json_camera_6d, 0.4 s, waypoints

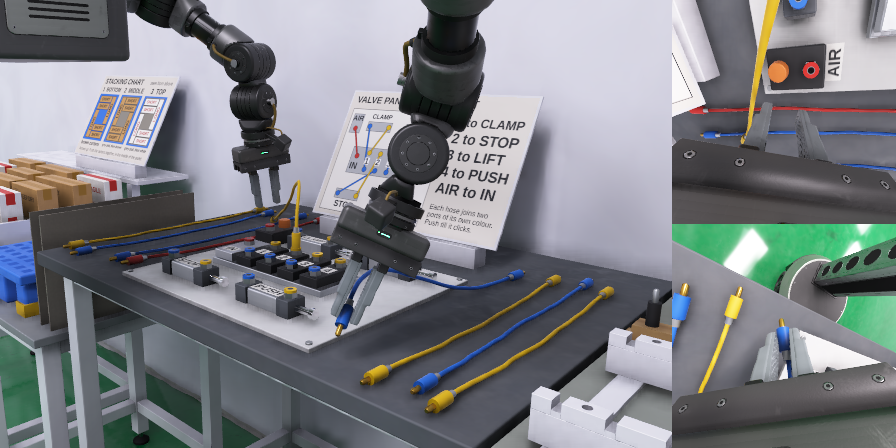R 14 106 779, -40 91 12, -91 -40 -2, 15. L -146 -52 1349, 10 94 34, -87 25 -43, 30. Camera 345, 1 -97 -23
{"right": {"position": [0.014, 0.106, 0.779], "rotation": [-0.033, 0.121, -0.992, -0.914, -0.404, -0.019], "gripper": 0.015}, "left": {"position": [-0.146, -0.052, 1.349], "rotation": [0.482, 0.252, -0.839, -0.870, 0.247, -0.426], "gripper": 0.030}}

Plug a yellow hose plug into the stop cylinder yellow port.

{"right": {"position": [-0.015, 0.063, 0.872], "rotation": [0.180, 0.496, -0.849, -0.901, -0.263, -0.345], "gripper": 0.000}, "left": {"position": [-0.136, -0.066, 1.449], "rotation": [0.244, 0.625, -0.741, -0.966, 0.089, -0.243], "gripper": 0.030}}
